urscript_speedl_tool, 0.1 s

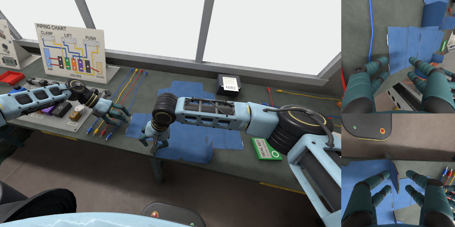R -69 503 255, -26 97 4, -96 -26 13, 32, tips 19 -24 131, 19 24 131, -19 24 131, -19 -24 131. L -221 521 375, 66 75 -9, 74 -67 -10, 43, tips 19 30 131, 19 -29 131, -19 -30 131, -19 29 131. Base. Head 11 52. Camera 578, 0 79 62, 100 0 0

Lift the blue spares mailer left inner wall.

speedl(in_tool([0.004, -0.044, 0.063, 0.00, 0.00, 0.00]), a=5) # right
rq_move(182) # right
set_thumb([0.000, 0.000, 0.000]) # right
set_index([0.000, 0.000, 0.000]) # right
set_middle([0.000, 0.000, 0.000]) # right
set_ring([0.000, 0.000, 0.000]) # right
speedl(in_tool([0.002, 0.004, 0.002, 0.00, 0.00, 0.00]), a=5) # left
rq_move(157) # left
set_thumb([0.000, 0.000, 0.000]) # left
set_index([0.000, 0.000, 0.000]) # left
set_middle([0.000, 0.000, 0.000]) # left
set_ring([0.000, 0.000, 0.000]) # left
set_base([0.000, 0.000, 0.00])
set_head([0.00, 0.00])
